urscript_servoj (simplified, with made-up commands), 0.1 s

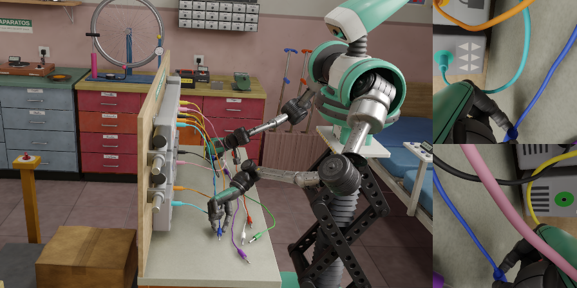R joints 17 32 -46 96 -20 -83 34, 462 -274 848, -1 -67 -74, 100 -1 0, 1, tips 14 37 125, 15 61 126, 7 43 67, -10 40 59, -21 40 54. L joints 31 41 -66 96 -10 -84 46, 463 288 845, 0 69 -72, -100 1 0, 3, tips 15 -33 125, 16 -57 126, 6 -44 67, -10 -40 59, -21 -40 54. Torso joints 375. Base. Camera 561 1454 1590, -6 -93 -36, -100 4 6
right: servoj([0.2995, 0.5599, -0.8085, 1.6831, -0.3568, -1.4449, 0.5975])
right: rq_move(253)
right: set_thumb([0.014, 0.037, 0.125])
right: set_index([0.015, 0.061, 0.126])
right: set_middle([0.007, 0.043, 0.067])
right: set_ring([-0.010, 0.040, 0.059])
right: set_little([-0.021, 0.040, 0.054])
left: servoj([0.5350, 0.7235, -1.1461, 1.6798, -0.1734, -1.4653, 0.7995])
left: rq_move(247)
left: set_thumb([0.015, -0.033, 0.125])
left: set_index([0.016, -0.057, 0.126])
left: set_middle([0.006, -0.044, 0.067])
left: set_ring([-0.010, -0.040, 0.059])
left: set_little([-0.021, -0.040, 0.054])
set_torso([0.375])
set_base([0.000, 0.000, 0.0000])

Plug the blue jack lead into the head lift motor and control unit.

right: servoj([0.2843, 0.6265, -0.8051, 1.8515, -0.3185, -1.5335, 0.5411])
right: rq_move(255)
right: set_thumb([0.015, 0.047, 0.122])
right: set_index([0.016, 0.052, 0.123])
right: set_middle([0.007, 0.044, 0.065])
right: set_little([-0.021, 0.040, 0.053])
left: servoj([0.5179, 0.8061, -1.1356, 1.8327, -0.1541, -1.5169, 0.7633])
left: rq_move(255)
left: set_thumb([0.016, -0.042, 0.123])
left: set_index([0.017, -0.047, 0.123])
left: set_middle([0.006, -0.044, 0.064])
left: set_ring([-0.010, -0.041, 0.058])
left: set_little([-0.021, -0.040, 0.052])
set_base([0.000, 0.000, -0.0002])
